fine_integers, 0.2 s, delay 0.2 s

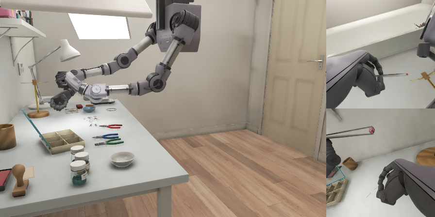R 694 30 812, -7 85 -52, 98 -4 -21, 0, tips 16 40 108, 21 50 109, 5 45 64, -12 42 57, -28 39 52. L 700 38 961, 91 -38 -17, -21 -7 -98, 0, tips 15 -39 108, 21 -53 109, 5 -44 66, -12 -41 58, -27 -39 53. Base. Camera 605 1420 1108, -33 -92 -23, -94 34 0
69395,2953,81193,-16767,-14345,-7210,0,1561,4001,10753,2110,4975,10901,500,4489,6418,-1167,4203,5726,-2752,3923,5239,69986,3751,96129,-12340,15917,-14712,0,1523,-3908,10759,2140,-5304,10928,500,-4449,6577,-1159,-4145,5822,-2749,-3913,5281,0,0,0

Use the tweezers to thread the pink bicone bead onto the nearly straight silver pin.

69693,3187,81004,-16903,-14185,-7215,16,1611,4266,10655,2118,4670,10722,500,4439,6460,-1149,4165,5753,-2710,3847,5303,69536,2702,94413,-12328,15901,-14735,0,1566,-4157,10627,2141,-5023,10756,500,-4398,6606,-1144,-4133,5855,-2722,-3906,5327,-2,0,0
